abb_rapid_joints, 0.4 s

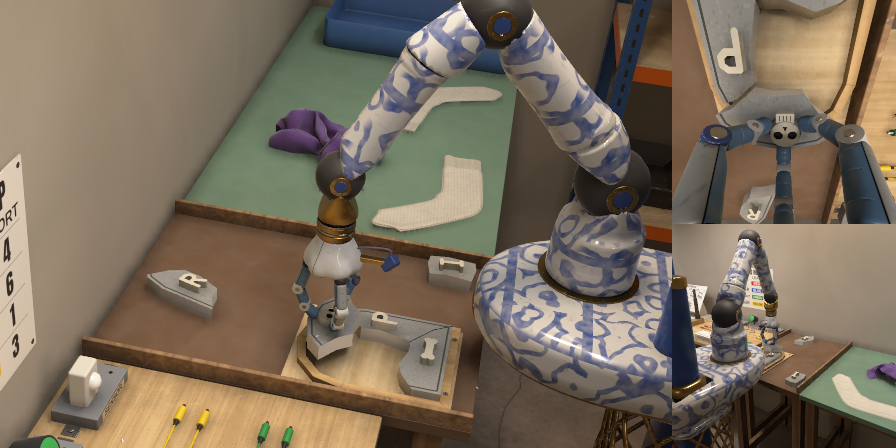R joints -17 35 -2 116 4 29 -48, 452 108 78, -1 1 -100, 50 86 0, 32, tips 0 -24 146, 23 13 146, -19 11 146. Torso joints 579. Base. Camera 255 1440 1083, 13 -84 -53, -98 -20 9
MoveAbsJ [-16.6,34.8,-2.0,116.4,3.5,29.5,-47.9], vmax, fine, tool0;
g_MoveTo 32.3;
Set_thumb [0.0,-23.8,145.9];
Set_index [22.9,13.0,146.0];
Set_middle [-19.4,10.8,146.2];
Set_torso [579.5];
Set_base [0.0,0.0,0.0];

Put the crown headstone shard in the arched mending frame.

MoveAbsJ [-16.7,34.8,-2.2,116.9,3.3,28.3,-48.0], vmax, fine, tool0;
g_MoveTo 17.4;
Set_thumb [0.0,-16.0,142.8];
Set_index [11.9,6.8,141.8];
Set_middle [-9.5,5.3,141.8];
Set_base [0.2,-0.1,0.0];
